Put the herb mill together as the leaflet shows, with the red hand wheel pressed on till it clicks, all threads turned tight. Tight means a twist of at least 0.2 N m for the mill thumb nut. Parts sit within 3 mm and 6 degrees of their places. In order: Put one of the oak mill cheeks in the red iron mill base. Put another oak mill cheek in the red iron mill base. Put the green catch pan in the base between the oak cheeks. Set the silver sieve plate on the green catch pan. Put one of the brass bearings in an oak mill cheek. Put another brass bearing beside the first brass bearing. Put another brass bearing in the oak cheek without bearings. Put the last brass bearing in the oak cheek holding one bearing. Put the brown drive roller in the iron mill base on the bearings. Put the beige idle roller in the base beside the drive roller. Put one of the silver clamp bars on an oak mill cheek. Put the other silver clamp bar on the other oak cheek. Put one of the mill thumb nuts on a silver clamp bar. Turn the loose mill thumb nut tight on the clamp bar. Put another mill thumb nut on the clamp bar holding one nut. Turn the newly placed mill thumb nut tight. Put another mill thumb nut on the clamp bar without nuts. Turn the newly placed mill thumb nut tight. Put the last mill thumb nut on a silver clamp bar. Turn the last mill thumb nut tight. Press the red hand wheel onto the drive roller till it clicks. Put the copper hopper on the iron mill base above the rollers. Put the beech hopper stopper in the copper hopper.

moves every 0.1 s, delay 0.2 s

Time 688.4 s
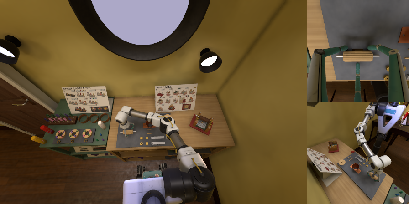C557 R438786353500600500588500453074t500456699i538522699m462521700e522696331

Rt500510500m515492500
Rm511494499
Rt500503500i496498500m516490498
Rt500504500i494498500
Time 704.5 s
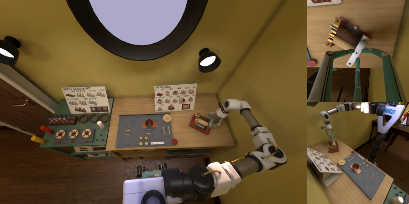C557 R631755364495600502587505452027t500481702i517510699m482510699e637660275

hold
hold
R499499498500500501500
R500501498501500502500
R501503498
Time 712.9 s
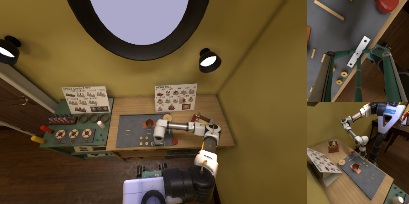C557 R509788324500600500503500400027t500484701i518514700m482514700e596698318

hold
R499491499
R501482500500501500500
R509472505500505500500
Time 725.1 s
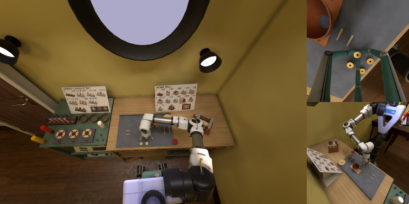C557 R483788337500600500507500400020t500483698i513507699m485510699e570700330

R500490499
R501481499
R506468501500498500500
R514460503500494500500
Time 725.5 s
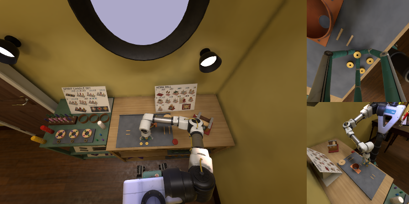C557 R483787337500600500507500400020t500483698i512507698m484509699e570700330

R532459507500487500500
R551464512500480499500
R568472516500473499500
R578478518500468499500
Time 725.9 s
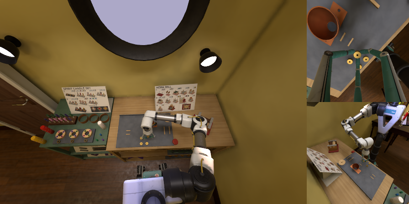C557 R489776338500600500515500401020t500483698i512507698m484509699e575694331

R582481519499464499500i477488491m525483488
R584483520499463499500e568465468
R584483520499462499500e564465464
R584483520500462499500
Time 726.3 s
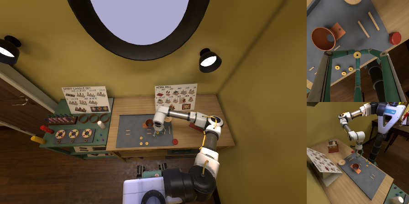C557 R512769344500600500546500411020t500483698i512508699m484509699e595684326

R584484520500461499500
R584483520500461499500
R584484520499462499500
R584483521499462499500
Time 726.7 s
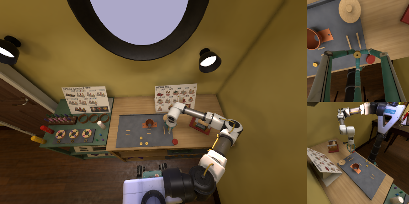C557 R538765351501600500578499437020t500483698i512508699m484509699e613674314

R584483520499462499500
R584483520499461499500
R585483520500461499500
R585483520500461499500
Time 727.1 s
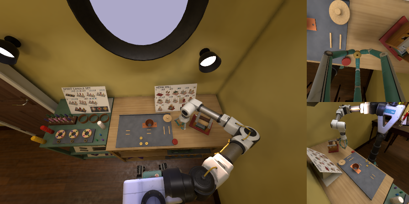C557 R564760358502600500596498472020t500483698i512508699m484509699e625667301

R585483520500462499500
R584483520499462499500
R584484519499462499500e509489483
R583484519499462499500
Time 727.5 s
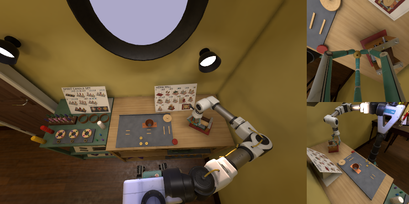C557 R590755364502600500599498513020t500483698i512508699m484509699e632663290

R580484519500464499500t499518494m527483487
R575485518500466499500
R567488516500472499500
R559494513500478499500
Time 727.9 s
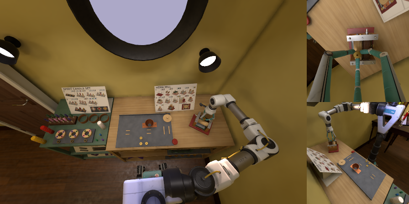C557 R612752370502600500589498546020t500483698i512508699m484509699e634660286

R545505510500486499500
R532515506500491499500
R518520504
R509519501
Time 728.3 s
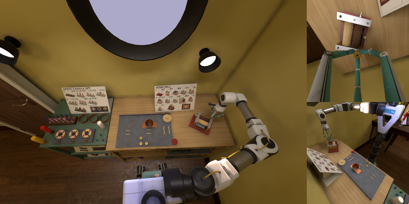C557 R633750375503600500573498568020t500483698i512508699m484509699e633660286

R503513499
hold
hold
hold
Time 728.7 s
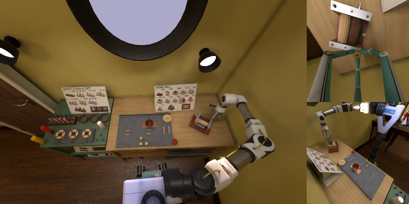C557 R637756376503600500571498570020t500483698i512508699m484509699e632662288

hold
R499499499500499500500
R498500500500494500500
R497502501499488501500
R497503501499483501500t499518494i479488491
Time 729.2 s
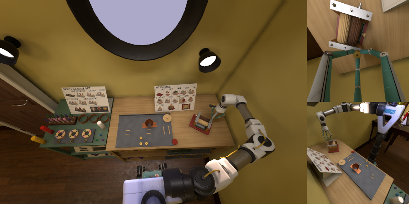C557 R637757376503600500571498570020t500483698i512508699m484509699e632662288

R497503501499480501500
R498502500499479500500
R498501499500479500500
R498502498500479500500
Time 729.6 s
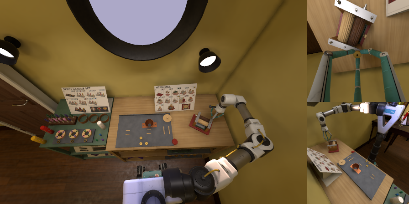C557 R636758376503600499563499578020t500483698i512508699m484509699e632663289

R498503498500480500500
R498504498500482500500
R499504498500485500500
R499504498500490500500t499518494i479489491
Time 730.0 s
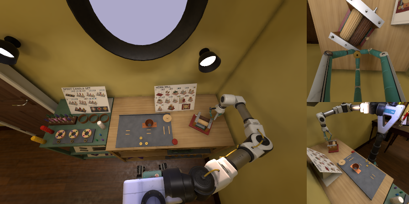C557 R636759376502600499541499591020t500483698i512507699m484509699e632664289

R499503499t499518494
R498502499t499518494m528483486
R499498499500500500500t499518494
Rt499518494i481489492m528484487
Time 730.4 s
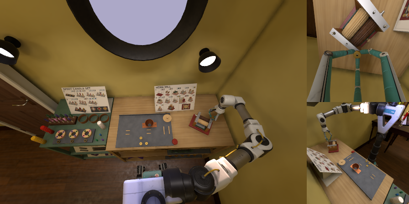C557 R636761376502600500529500596020t500483698i512508699m484508699e632664289

Rt499518494
Rt499518494
Rt499518494
Rt499518494
R499498499500508500500t499523492i476486489m535480482
R500498499501529501500t499524492i474485488m537479481
R501498499501552501500t499524491
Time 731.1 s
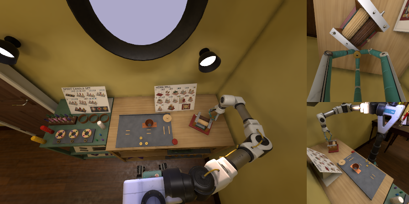C557 R636761376502600500529500596020t500483698i512508699m484508699e632664289

R501497498501568502500t499523492m533479483
R501497498501576502500t499523492i473488489m531478483
R500498498501579501500t499523492i473490489
R499498498501580500500t499522492m529477484
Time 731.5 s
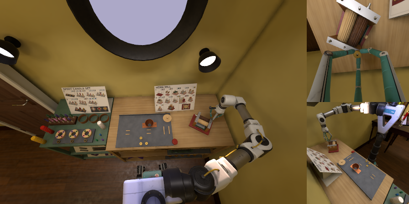C557 R637761376501600500557500582020t500483698i514505699m486510698e631664289

R499498498500580500500t499522492i473490489
R499498498500580500500t499522492i473490489m528477484
R498498498500579500500t499522492i473490489e499499503
R498498498500580500500
